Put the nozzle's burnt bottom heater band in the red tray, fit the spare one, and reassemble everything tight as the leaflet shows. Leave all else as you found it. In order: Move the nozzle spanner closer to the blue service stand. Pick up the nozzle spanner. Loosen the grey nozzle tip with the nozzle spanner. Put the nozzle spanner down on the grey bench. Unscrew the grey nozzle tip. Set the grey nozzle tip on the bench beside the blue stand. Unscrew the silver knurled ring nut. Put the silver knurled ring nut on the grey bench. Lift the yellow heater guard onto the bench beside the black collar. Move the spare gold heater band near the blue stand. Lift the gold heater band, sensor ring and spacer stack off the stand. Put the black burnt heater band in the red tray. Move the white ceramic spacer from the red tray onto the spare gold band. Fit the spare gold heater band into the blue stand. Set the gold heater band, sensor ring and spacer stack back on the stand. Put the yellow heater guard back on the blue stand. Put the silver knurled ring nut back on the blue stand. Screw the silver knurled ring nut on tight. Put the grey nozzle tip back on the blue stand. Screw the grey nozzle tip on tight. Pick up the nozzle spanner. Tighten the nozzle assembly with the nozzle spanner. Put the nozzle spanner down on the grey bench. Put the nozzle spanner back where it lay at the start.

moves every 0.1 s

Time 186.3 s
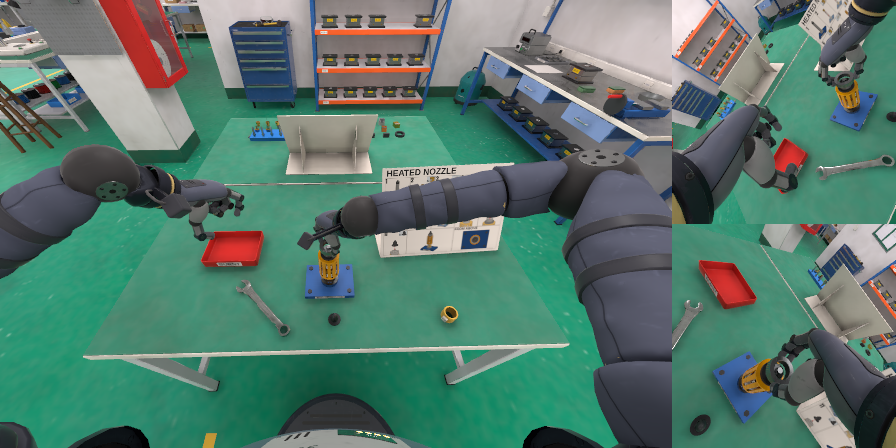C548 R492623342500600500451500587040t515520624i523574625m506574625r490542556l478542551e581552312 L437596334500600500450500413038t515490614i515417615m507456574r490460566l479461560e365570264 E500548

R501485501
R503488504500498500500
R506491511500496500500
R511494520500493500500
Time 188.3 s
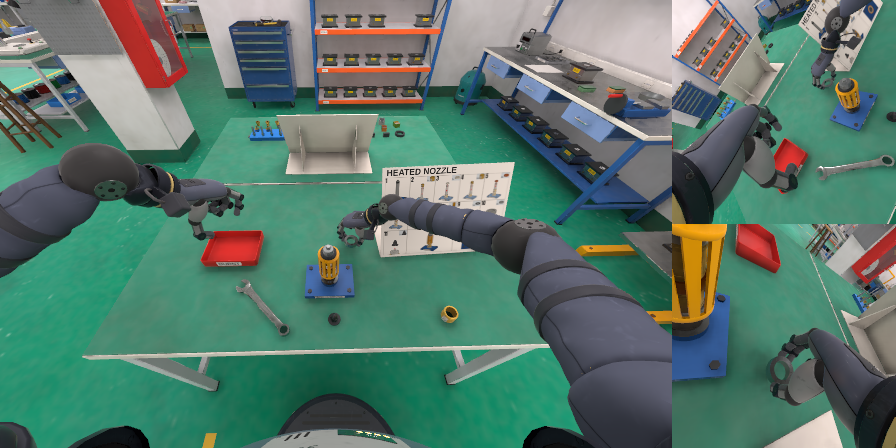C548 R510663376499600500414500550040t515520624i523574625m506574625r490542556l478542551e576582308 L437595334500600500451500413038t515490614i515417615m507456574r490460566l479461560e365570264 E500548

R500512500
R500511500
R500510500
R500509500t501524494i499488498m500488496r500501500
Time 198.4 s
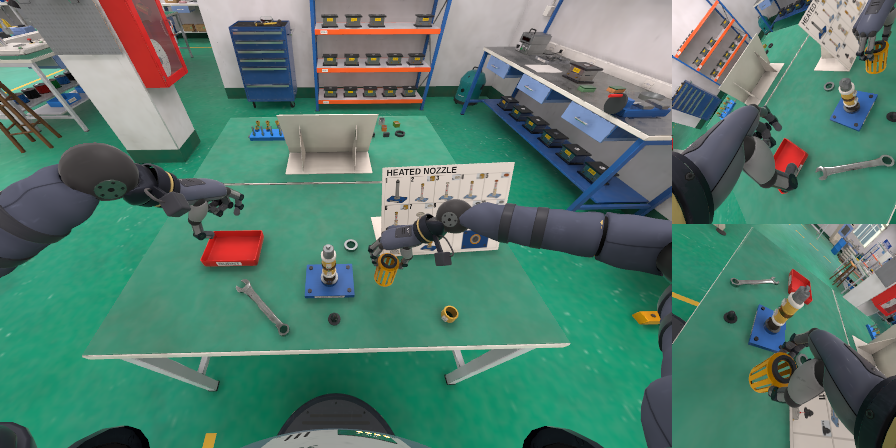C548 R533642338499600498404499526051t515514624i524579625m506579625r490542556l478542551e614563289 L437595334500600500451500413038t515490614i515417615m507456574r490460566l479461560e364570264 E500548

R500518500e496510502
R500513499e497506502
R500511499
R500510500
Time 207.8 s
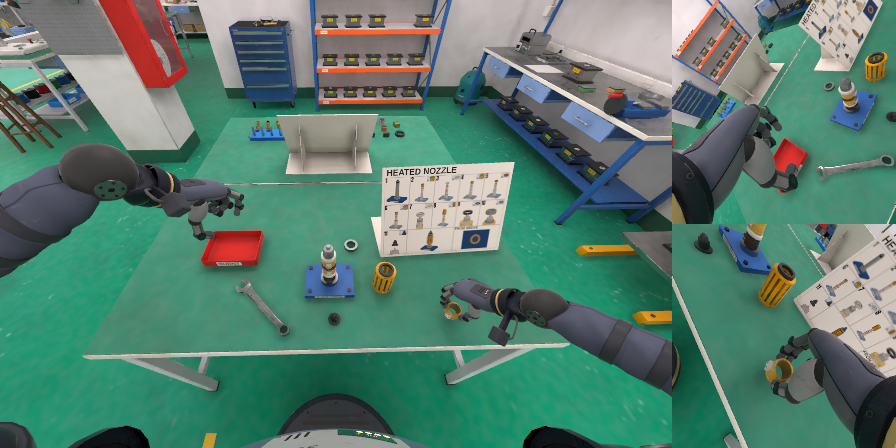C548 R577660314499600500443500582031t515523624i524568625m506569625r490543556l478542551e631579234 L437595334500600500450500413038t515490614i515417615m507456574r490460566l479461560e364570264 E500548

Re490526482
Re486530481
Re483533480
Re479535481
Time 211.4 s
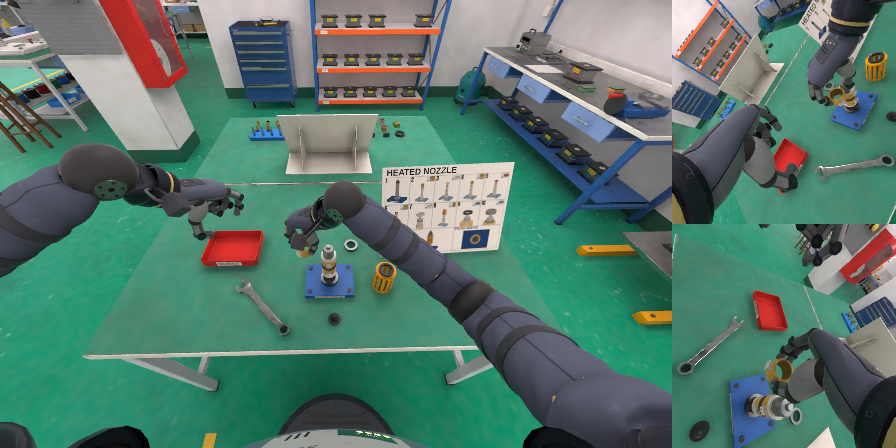C548 R474620339500600499419500559030t515523624i524568625m506569625r490543556l478542551e559608296 L437595334500600500451500413038t515490614i515417615m507456574r490460566l479461560e365570264 E500548

R451504512501496501500
R460513510500497501500e473490507
R471525507500497501500e488489507
R484537505e501496503
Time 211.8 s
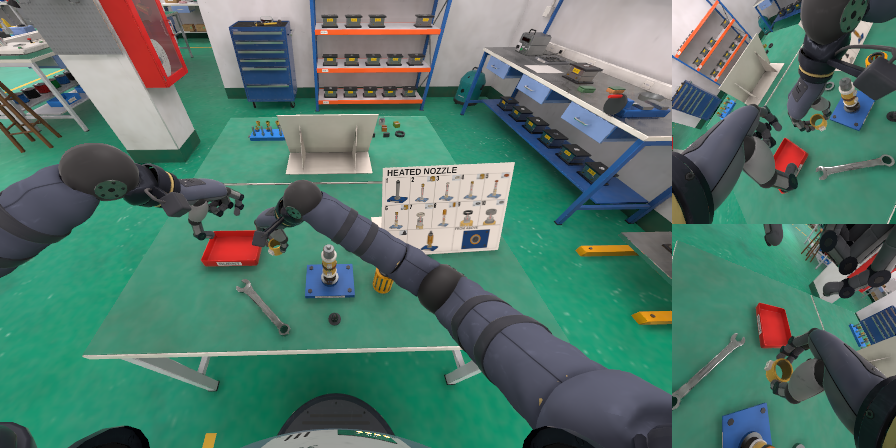C548 R456626343500600499416500555030t515523624i524568625m506569625r490543556l478542551e546603301 L437595334500600500451500413038t515490614i515417615m507456574r490460566l479461560e365570265 E500548

R494547502500499501500e504508495
R500554500500499501500e504517488
R502555500e502518485
R502549500
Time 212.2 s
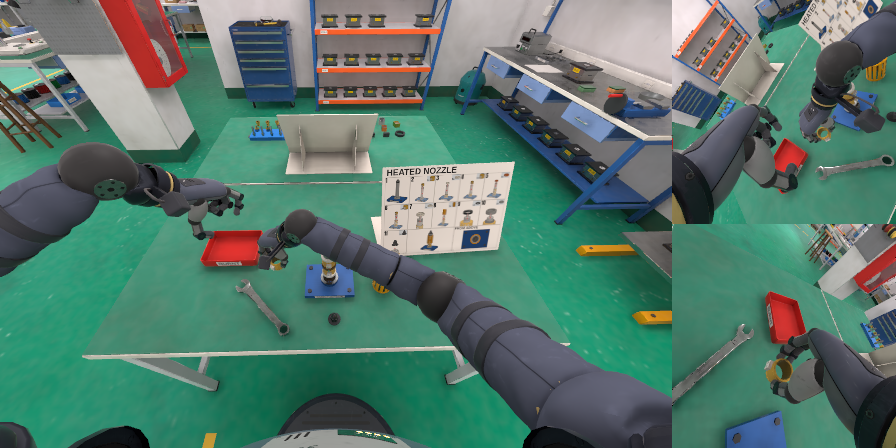C548 R454647343500600499415500553030t515523624i524568625m506569625r490543556l478542551e547608297 L437595334500600500451500413038t515490614i515417615m507456574r490460566l479461560e365570264 E500548

R501540500500499501500t500521495m501490497
R500529500
R500520500
R500514499
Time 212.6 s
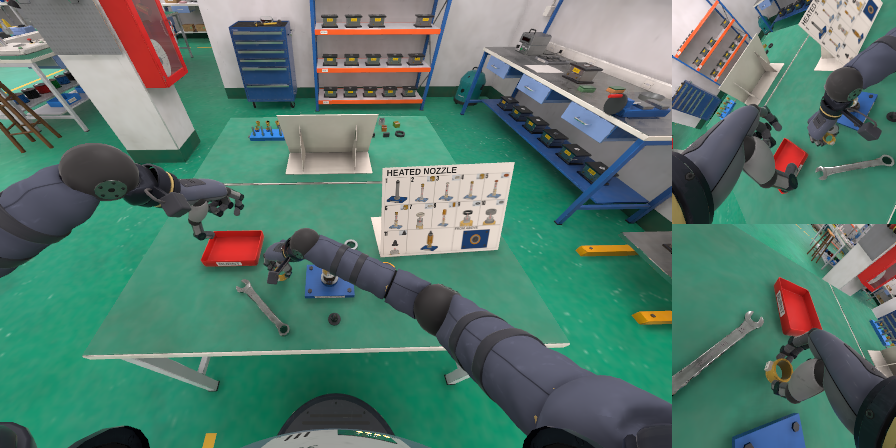C548 R454661343499600499415500552031t514523624i524568625m507569625r490543556l478542551e545611293 L437595334500600500450500413038t515490614i515417615m507456574r490460566l479461560e365570264 E500548

R501511499e501499501
R500510500e502496504
R501510501t502517496i498492498m499492497e502497504
R500507500t501506499i499497499m500497499e501499502
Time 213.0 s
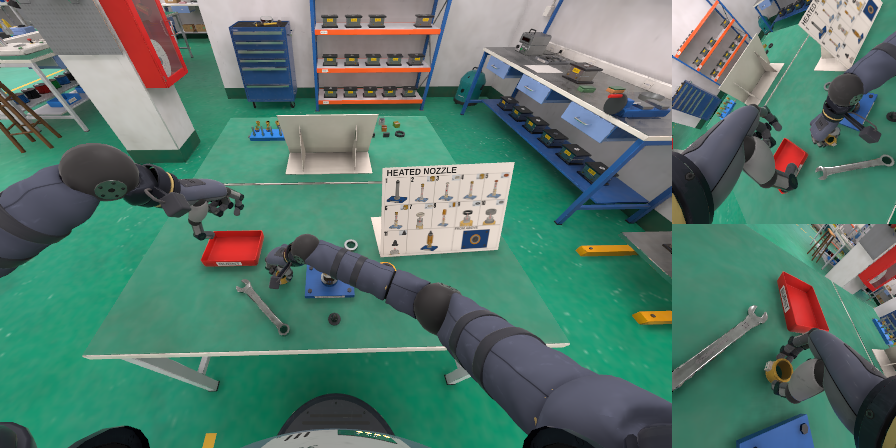C548 R454666343499600500415499552031t514523624i524568625m507569625r490543556l478542551e546611294 L437595334500600500451500413038t515490614i515417615m507456574r490460566l479461560e365570264 E500548

Rt500499500i500501500m500501500e501499500
Rt500498500i501502500m500502500
Rt500497500i500503500m500503500
Rt500496500i500504500m500504500
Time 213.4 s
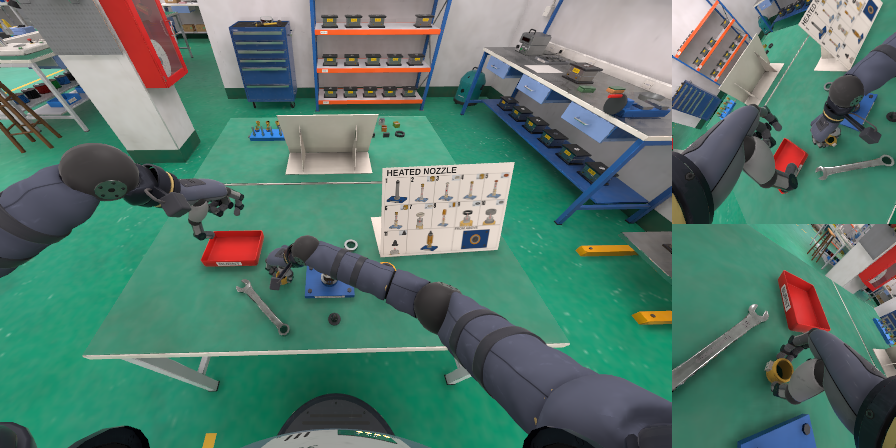C548 R454666343499600500415499552036t514521624i524570625m507572625r490543556l478542551e546610294 L437595334500600500450500413038t515490614i515417615m507456574r490460566l479461560e365570265 E500548

Rt501491500i500511500m500510500r500499502l500499501
Rr500498506l501497503
Rt501495500r500499504l501497505
Ri499502500m499501500r500499503l501499506
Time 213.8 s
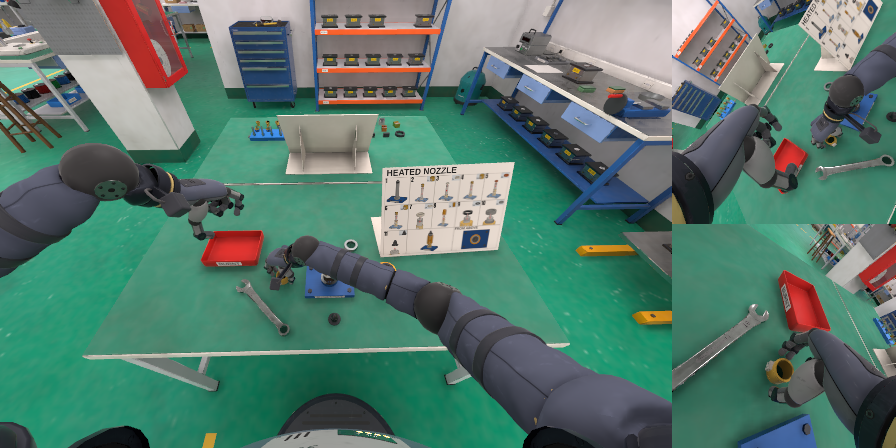C548 R454666343499600500415499552054t514512625i524581625m507581625r490541560l479539554e546610294 L437595334500600500450500413038t515490614i515417615m507456574r490460566l479461560e365570264 E500548

Rm499500500r500498504l500500504
Rl500500503
Rr500499503
Rl500500502
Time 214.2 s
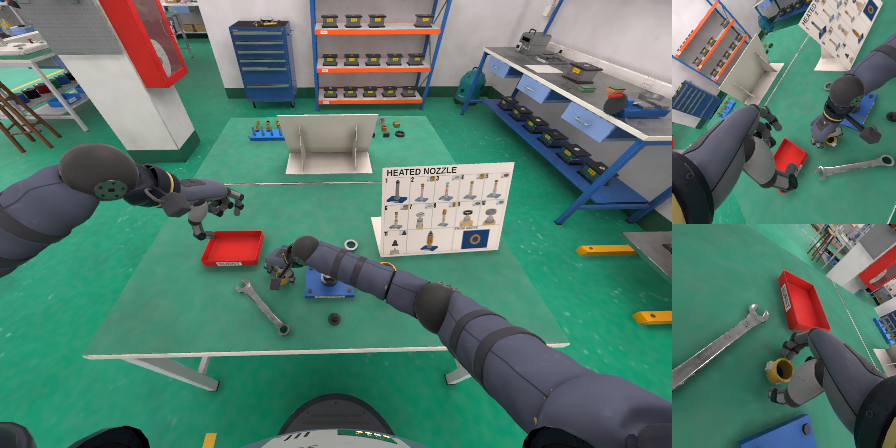C548 R454666343499600499415499552055t515512625i523581625m506581625r490539565l478539559e546610294 L437595334500600500451500413038t515490614i515417615m507456574r490460566l479461560e365570264 E500548

Rr500501501
R500498500r500501501
R500487500
R501473500r500500501
R501460501499503501500
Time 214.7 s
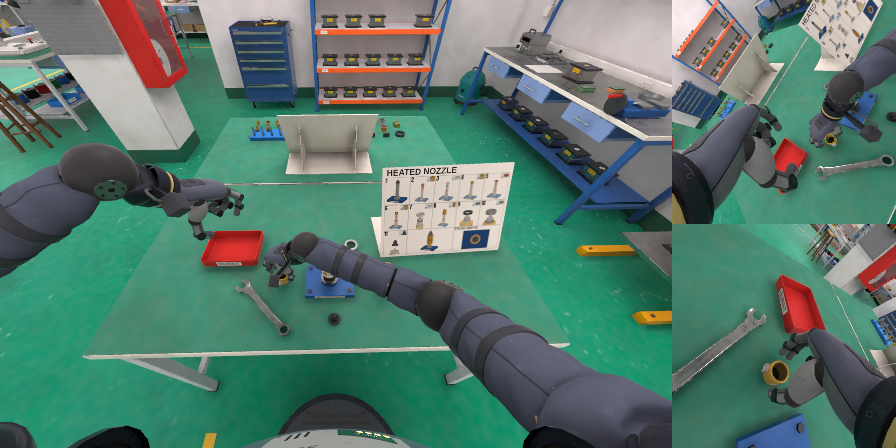C548 R454661343499600500415499552055t515512625i523581625m506581625r490540566l478539560e547609295 L437595334500600500450500413038t515490614i515417615m507456574r490460566l479461560e365570264 E500548

R501452501498506502500t500497500i500503500m500504500
R500447500497509502500t500495500i500505500m500505500
R500446500497510502500
R500446500496511503500
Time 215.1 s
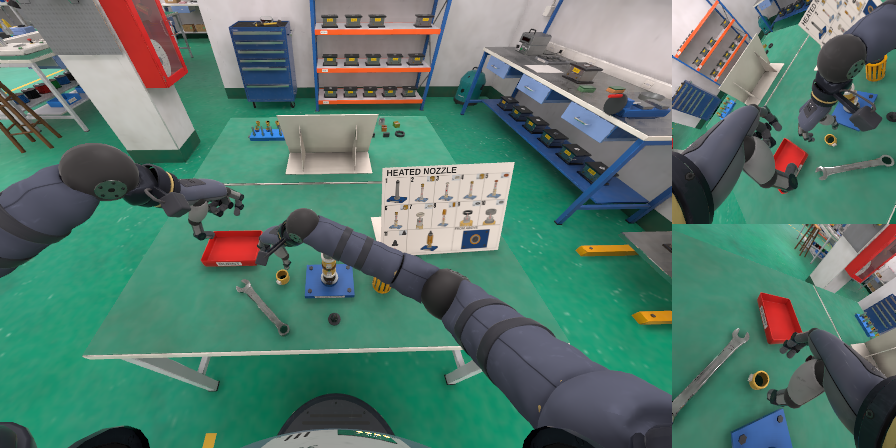C548 R454639343495600496422499562063t515508625i524586625m506586625r490540566l478539560e549605299 L437595334500600500450500413038t515490614i515417615m507456574r490460566l479461560e365570264 E500548

R501447500496511503500
R503452500496511504500e499486510
R506460499497512504500e502489508
R512472499497514505500
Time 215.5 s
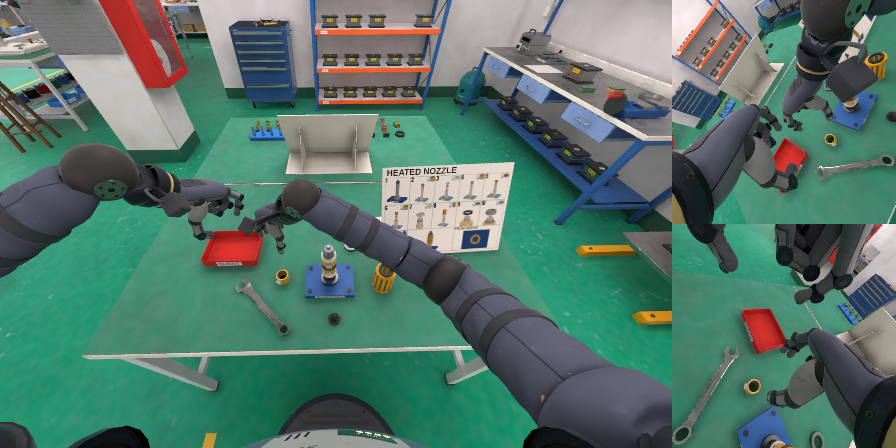C548 R455619343489599493434498575064t515507625i524586625m506586625r490540566l478539560e549600303 L437595334500600500450500413038t515490614i515417615m507456574r490460566l479461560e365570264 E500548

R516483498498515506500
R519493496499516507500
R521498496499516508500
R523501496499516508500
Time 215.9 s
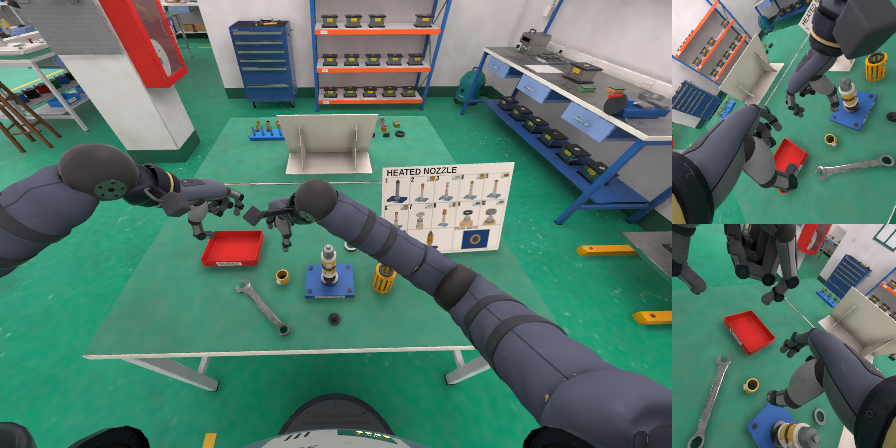C548 R463614342476597495453494588064t515507625i524586625m506586625r490540566l478539560e555605300 L437595334500600500450500413038t515490614i515417615m507456574r490460566l479461560e365570264 E500548

R522501496499516508500
R522501495499517508500
R522501495499517508500
R522500495499517508500
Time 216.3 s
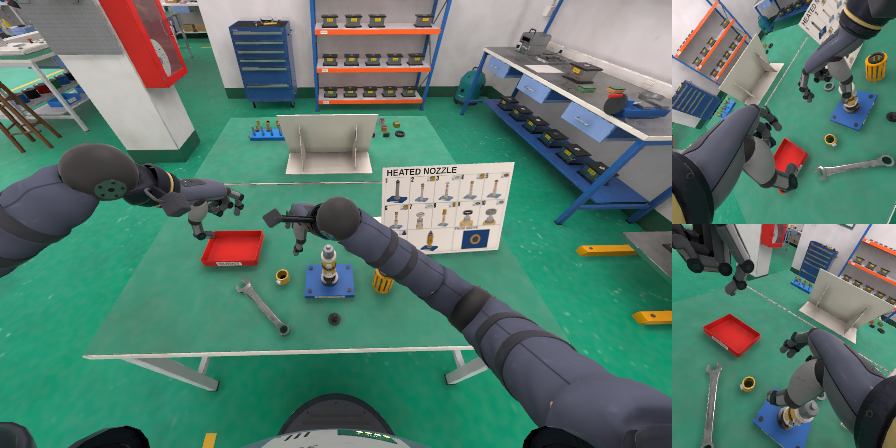C548 R472614340464593501478490597064t515507625i524586625m506586625r490540566l478539560e561612292 L437595334500600500450500413038t515490614i515417615m507456574r490460566l479461560e365570264 E500548

R521501495499516508500
R521501495499516508500
R522501495499517507500e510512483
R522501495499517507500e509511483
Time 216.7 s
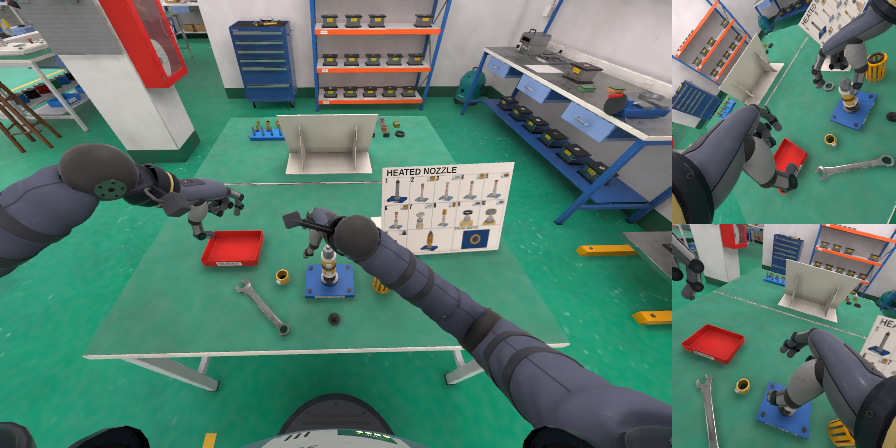C548 R481614338454588510503491599064t515507625i524586625m506586625r490540566l478539560e566618285 L437595334500600500450500413038t515490614i515417615m507456574r490460566l479461560e365570264 E500548

R521501496499517508500e507511482
R521501495499517508500
R521501495500516508500
R521501495500516508500
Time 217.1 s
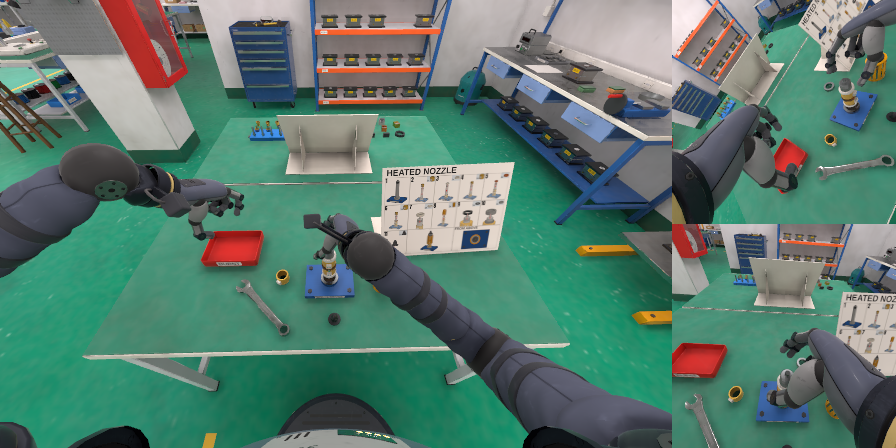C548 R490614337448582522529493596064t515507625i524586625m506586625r490540566l478539560e569623276 L437595334500600500450500413038t515490614i515417615m507456574r490460566l479461560e365570264 E500548

R520502495499517507500
R517509495499516507500
R514517496500515507500
R510529497501514506500e506511471
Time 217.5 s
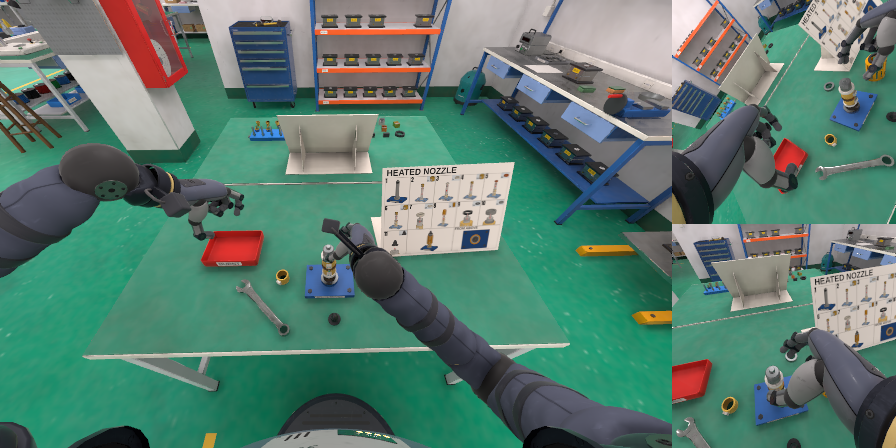C548 R497618335445577534551499586064t515507625i524586625m506586625r490540566l478539560e569628266 L437595334500600500450500413038t515490614i515417615m507456574r490460566l479461560e365570264 E500548

R506540497502513505500e505510469
R502544498503511504500e503510469
R500543498503509503500e500508473
R500535499502507502500
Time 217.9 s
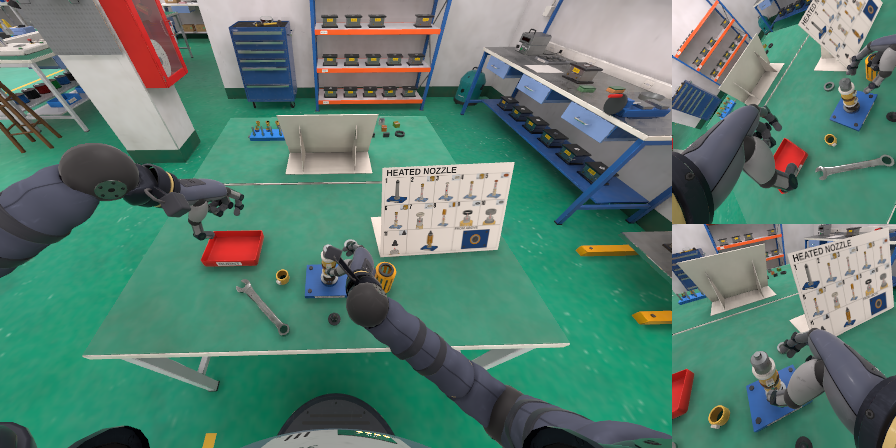C548 R498635335447572545565499576064t515507625i524586625m506586625r490540566l478539560e571632254 L437595334500600500451500413038t515490614i515417615m507456574r490460566l479461560e364570264 E500548

R500525499501505502500
R500513499
R500505500500501500500
hold
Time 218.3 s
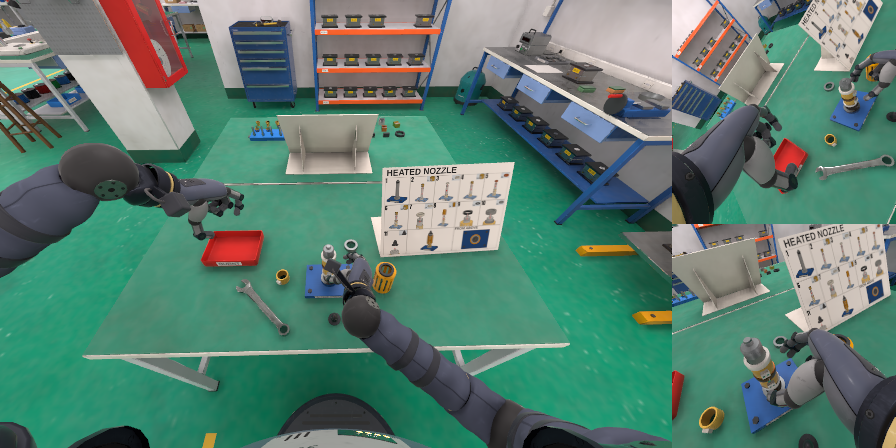C548 R499642335448570548568500573064t515507625i524586625m506586625r490540566l478539560e570633250 L437595334500600500450500413038t515490614i515417615m507456574r490460566l479461560e365570264 E500548

hold
hold
hold
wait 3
R496506504t501503500i500498500m500498500
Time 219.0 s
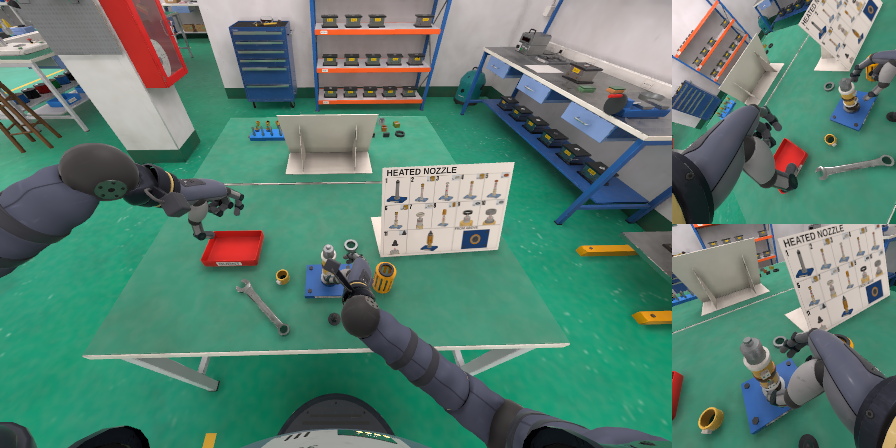C548 R498642335448571548568500573064t515507625i524586625m506586625r490540566l478539560e570633250 L437595334500600500450500413038t515490614i515417615m507456574r490460566l479461560e365570264 E500548

R492511507t501511499i500495500m500495499r500501498l501500498
R491512508t500504500i500498500m500498500r500501500l501500500
R492510507t500498500
R494508505m500502500r500500501
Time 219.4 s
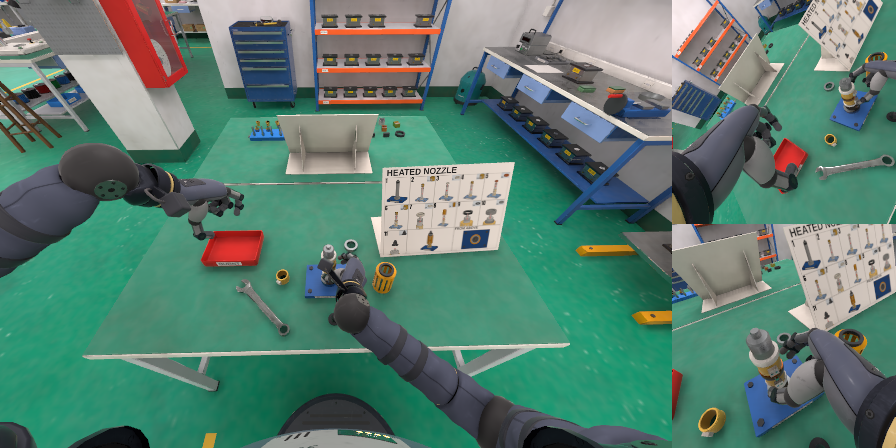C548 R495647339448571548568500573058t515511624i524583625m506584625r490541566l479539560e567633251 L437595334500600500451500413038t515490614i515417615m507456574r490460566l479461560e365570264 E500548

R494507505t500497500i500501500m500501500
R495507505
R495507505e498499505
R497505503
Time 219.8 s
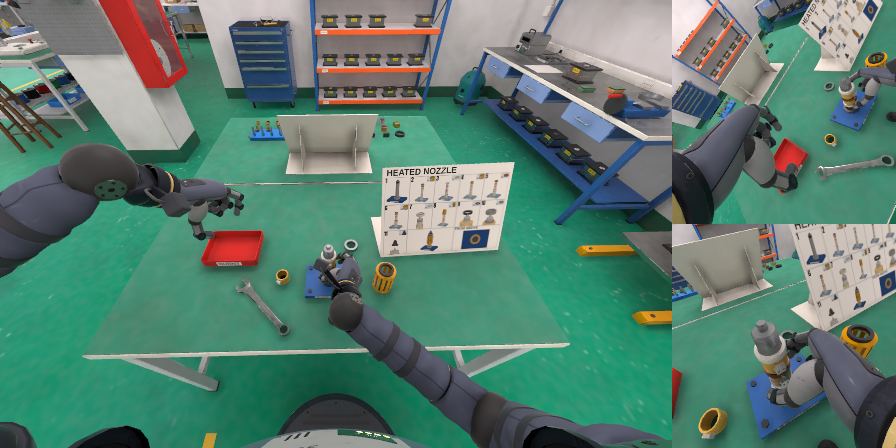C548 R492650341448571548568500573060t515509624i524584625m506584625r490541566l479539560e565634253 L437595334500600500450500413038t515490614i515417615m507456574r490460566l479461560e365570264 E500548

hold
hold
Rt500505500i500496500m500496500
Ri500495500m500495500
Rt500505500i500495500m500495500
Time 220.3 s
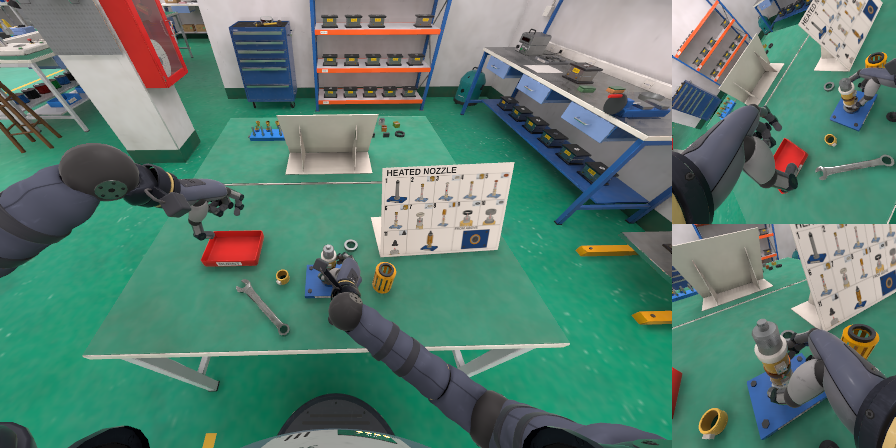C548 R492650341448571548568500573054t515513624i524581625m506581625r490541566l479539560e565633253 L437595334500600500450500413038t515490614i515417615m507456574r490460566l479461560e365570264 E500548

Rt500504500i500495500m500495500
Rt500504500i500495500m500495500
Rt500504500i500495500m500495500
Rt500504500i500495500m500495500
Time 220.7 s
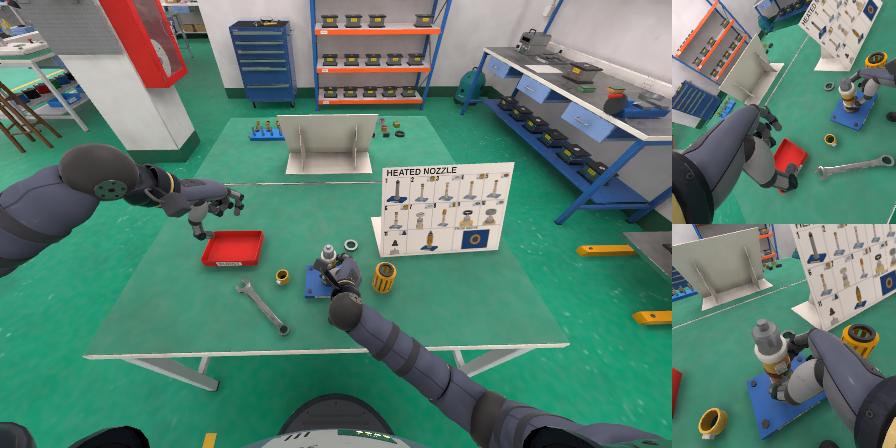C548 R492650341448571548568500573043t515517624i524575625m506575625r490541566l479539560e565633253 L437595334500600500451500413038t515490614i515417615m507456574r490460566l479461560e365570264 E500548

Rt500504500i500495500m500495500
Rt500504500i500495500m500495500
Rt500504500i500495500m500495500
Rt500501500i500501500m501500500
Rt500510498i499496499m500496498r500500499l500500499
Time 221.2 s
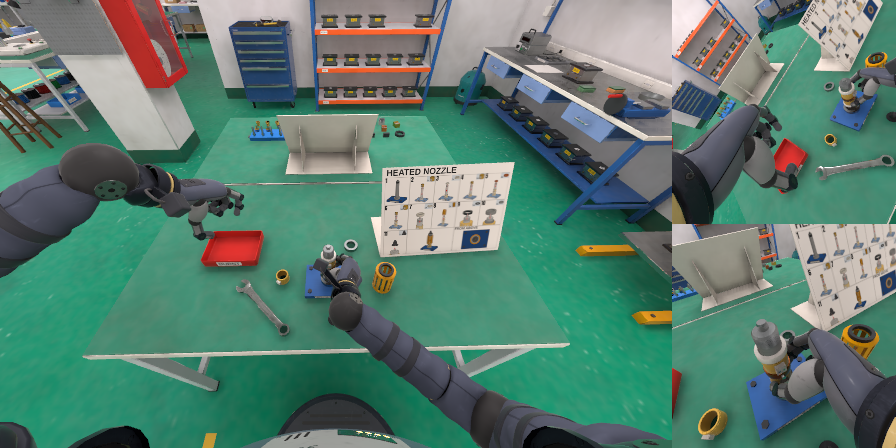C548 R493650341448571548568500573035t515521625i524571626m507570626r490541566l479539560e565633253 L437595334500600500451500413038t515490614i515417615m507456574r490460566l479461560e364570264 E500548

Rt501521494i499490497m500491496r500500497l500500497
Rt502528491i499485496m499486495
R500499500r500500497l501500497
R500497500t503527492i498485496m499486495r500500497l501500498
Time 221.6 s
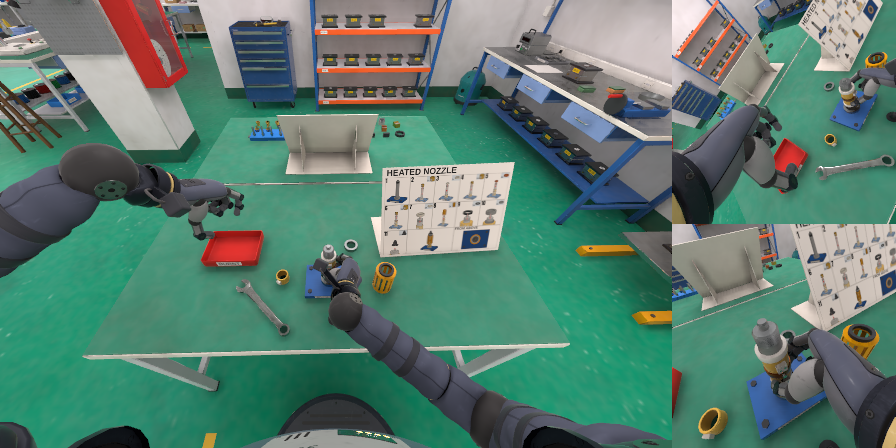C548 R492650341448571548568500573031t515524624i524570625m506569625r490540562l479539556e565633253 L437595334500600500450500413038t515490614i515417615m507456574r490460566l479461560e365570264 E500548

R500494500l501500498
R500487500r500500497l500500498
R500481500
R500477499r499500497l500500498
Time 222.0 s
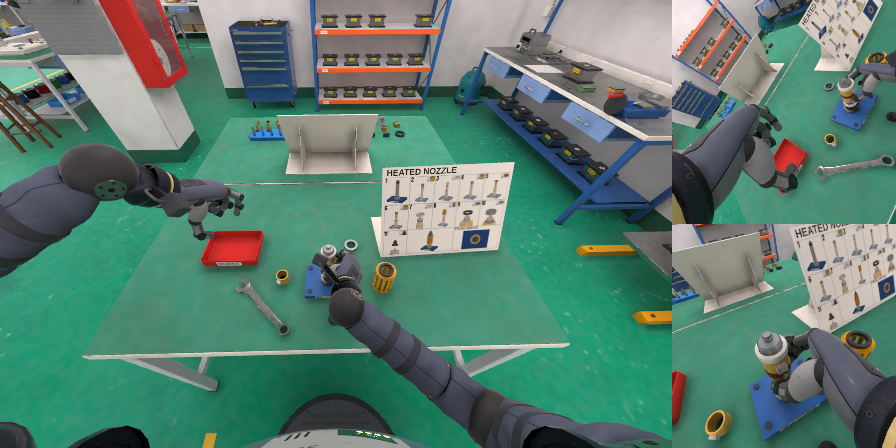C548 R492645341448571548568500573031t515523624i524569625m506569625r491540559l479539554e564633254 L437595334500600500450500413038t515490614i515417615m507456574r490460566l479461560e365570264 E500548

R500477499
R500480500e499498508
R500485500r500501498l500501499
R501492499
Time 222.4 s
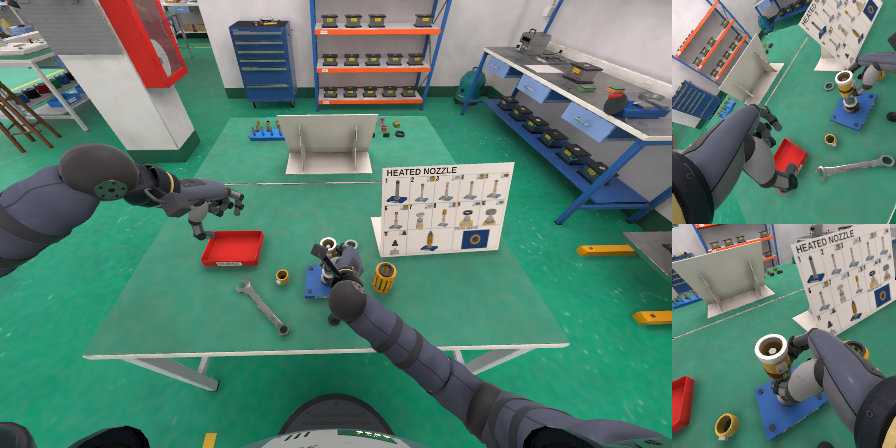C548 R492637341448571548568500573031t515524624i524569625m506569625r490541557l479540552e563633256 L437595334500600500450500413038t515490614i515417615m507456574r490460566l479461560e365570264 E500548

hold
Rr500502499l500501499
R500500500
hold
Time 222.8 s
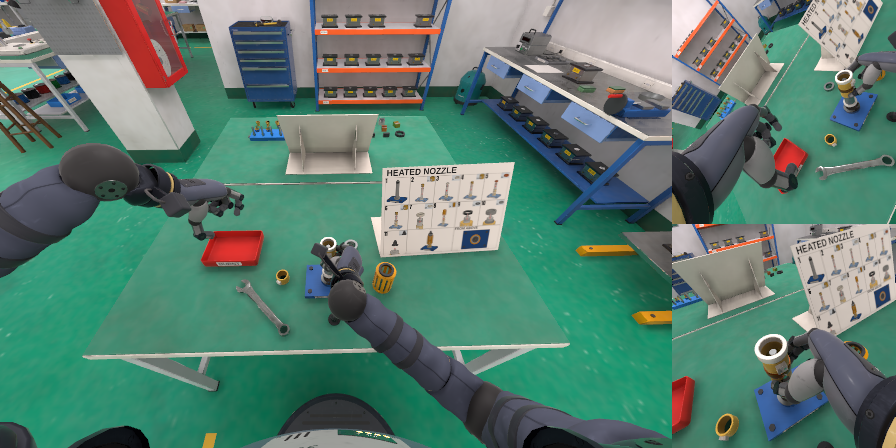C548 R492637341448571548568500573031t515524624i524569625m506569625r490542556l478541551e563633257 L437595334500600500450500413038t515490614i515417615m507456574r490460566l479461560e365570264 E500548

hold
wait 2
Li500499501
Lt501505505i501494506m499499512
Lt503512509i504486510m498486535
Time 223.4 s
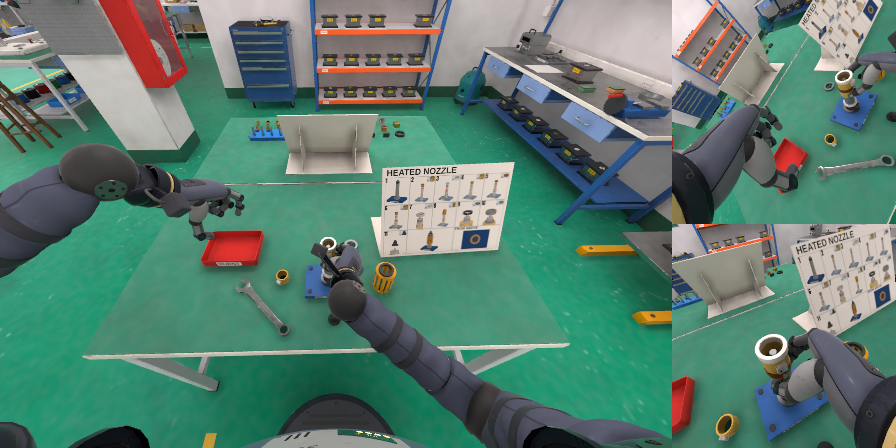C548 R492637341448571548568500573031t515524624i524569625m506569625r490543556l478541551e563633257 L437595334500600500450500413044t516493617i515412620m506457582r490460566l479461560e365570264 E500548

Lt500518508i506482507m499463546
Lt498516503i507489503m501443535
Lt500509501i505496501m502454516
Lt500505500i503497500m501473502
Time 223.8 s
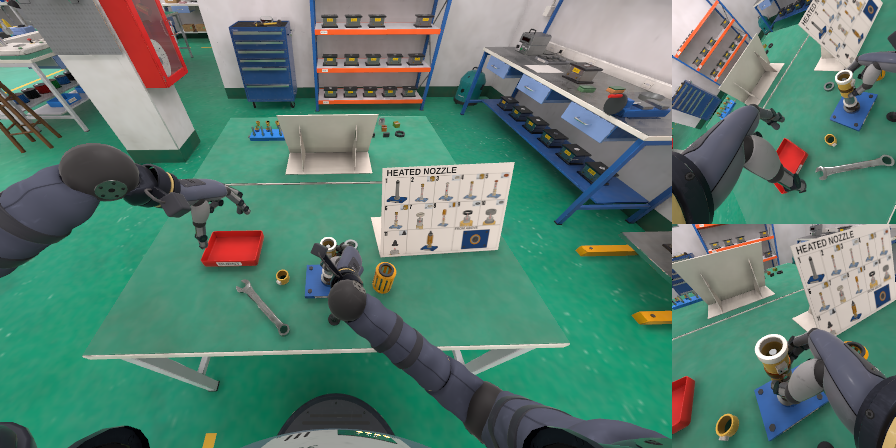C548 R492637341448571548568500573031t515524624i524569625m506569625r490543556l478541551e563633257 L437595334500600500450500413096t516511623i523396625m506400626r490460566l479461560e365570264 E500548

Rt505527491i498485496m500487496 Lm500490499
hold
L503500498499498499500
L507500496499494497500
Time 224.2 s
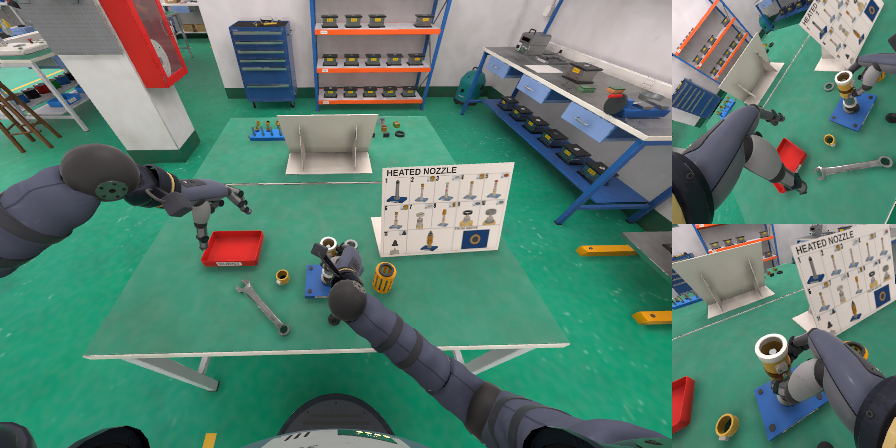C548 R493637341448571548568500573031t515524624i523569625m506569625r490543556l478541551e563633257 L438595333501600500452500412096t516512623i524395625m506394625r490460566l479461560e365570265 E500548

R500494500 L511500494498490494500
R500486500 L514500492498486493500
R500476500 L517500492498485492500t500487501i500509500m500509500
R500469500 L518502491497484492500t500483501i500512500m500513500
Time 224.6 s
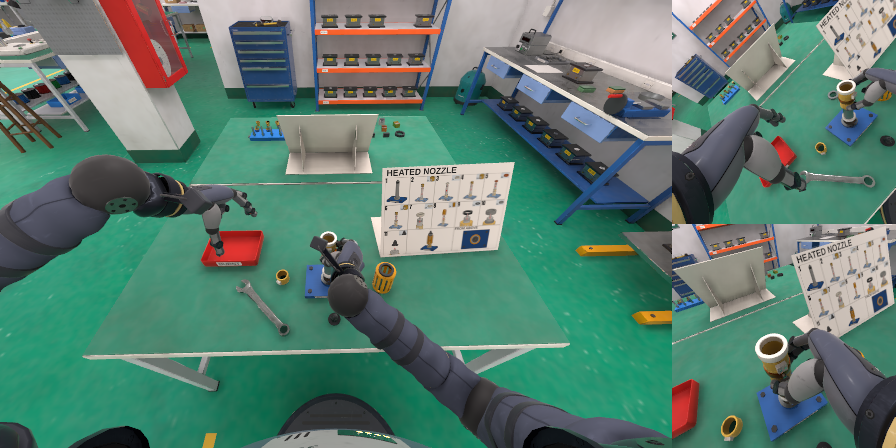C548 R493630341448571548568500573031t516524624i523570625m506569625r490543556l478541551e561632258 L444596330512599498471502404090t516505624i524402626m506399625r490460566l479461560e366571266 E500548

R500465500e492496516 L518506493498484491500t499485501i500512500m500513500
R501464500e492495518 L517512495499484491500t499494500i500505500m500512500
R508472503 L518518497501484491500t500496500i500506500m500505500
R520486509e513495509 L519524499502484491500t500499500i500501500m501500500
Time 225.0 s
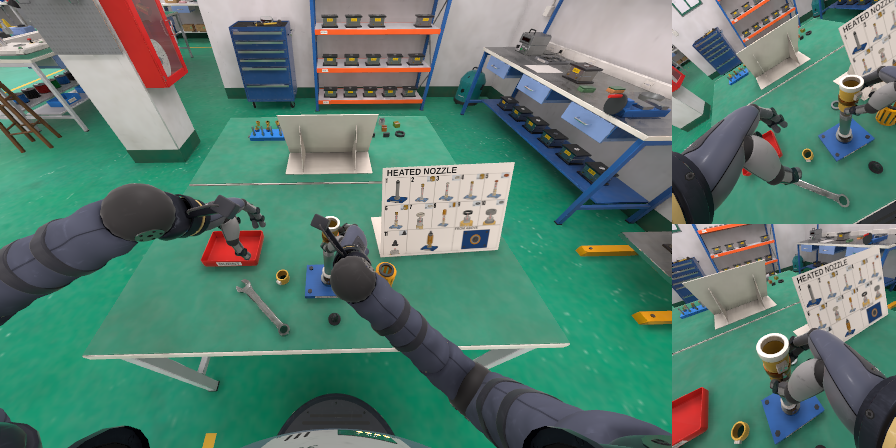C548 R495618342448571548568500573031t516524624i523570625m506568625r490543556l478541551e559631264 L453601329525597502495503400068t515494624i523412625m506412625r490460566l479461560e368577268 E500548

R530497513t502527491e528494507 L519528501503484491500t500492500i500503500m500502500r500500499l500500499
R535500514e532494503 L520530502503484492500t500499500r499500500l499500500
R535502514e530494498 L520530502504484492500t500492500i500506500m500505500r500500499l500500499
R534502514e528494496 L519530501504484491500t500502500i500501500m500501500r500500501l500500501
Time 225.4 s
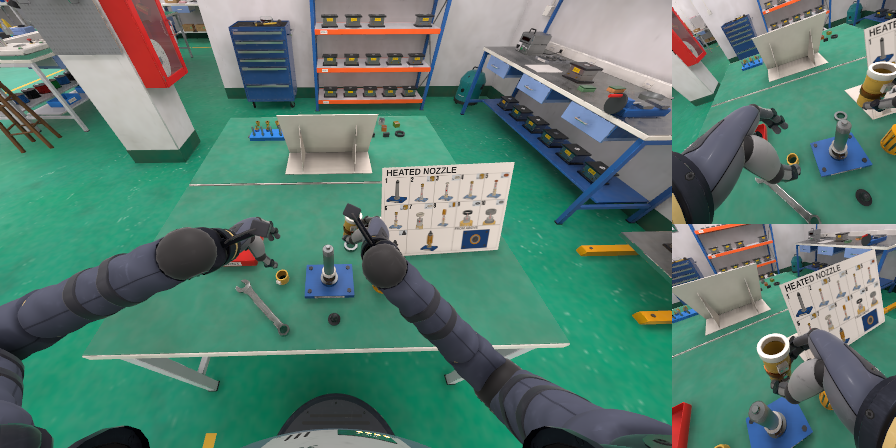C548 R509618348448571548568500573031t516524624i523570625m506569625r490543556l478541551e570628266 L461614330536592514519507402059t515489624i523415625m506415625r490460565l478461559e374589269 E500548

R534502513e527494496 L518530501504484491500l501500500
R534502513e527493496 L518530501504484491500
R533502513 L519530502504484492500t500502500
R530502512 L519531502503484492500
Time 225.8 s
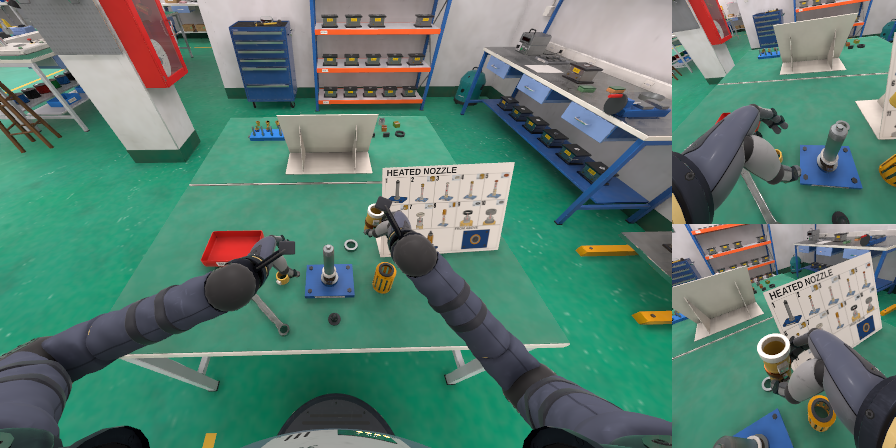C548 R523619353448571548568500573031t515524624i523570625m506569625r490543556l478541551e582625264 L469627331543586528543508410063t515492624i524414625m506414625r490460566l479461559e384604268 E500548

R524501510 L520531502503484491500
R517500507 L519530501504484491500
R510500504 L519530501504484492500e532529489
R505500501500501499500 L519531501504484492500e533526490
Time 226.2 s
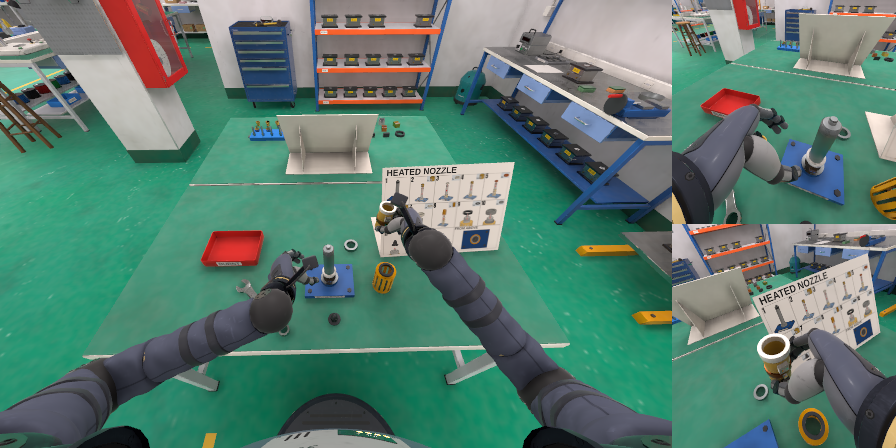C548 R530620356448571548568500573031t515524624i523570625m506569625r490543556l478541551e587623262 L478640333545579542563505423064t515492624i524414625m506414625r490460566l479461559e397618263 E500548

L519529502504484492500e532523489
R499499500500500500500 L517526502503486492500
L514521501502489494500
L510516500502491495500
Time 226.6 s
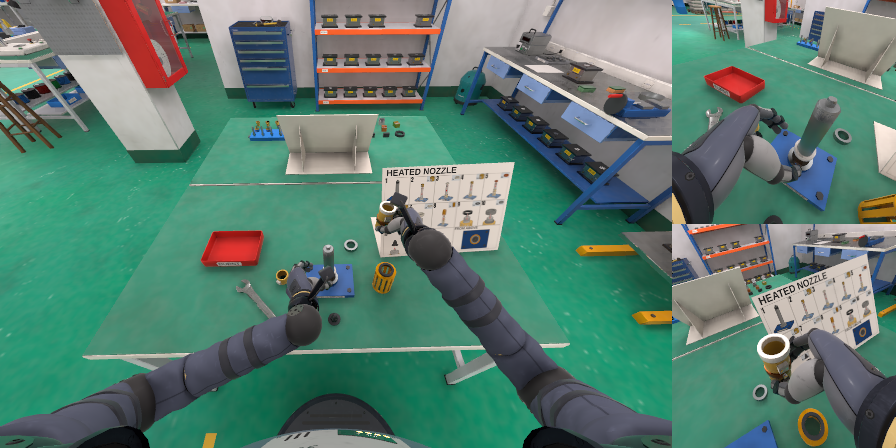C548 R530620356449571548568500573031t515524624i523570625m506569625r490543556l478541551e587623263 L485650334544572554577501436064t515492624i523414625m506414625r490460566l479461559e410627259 E500548

L507510500
L503504500501498499500
hold
hold
hold
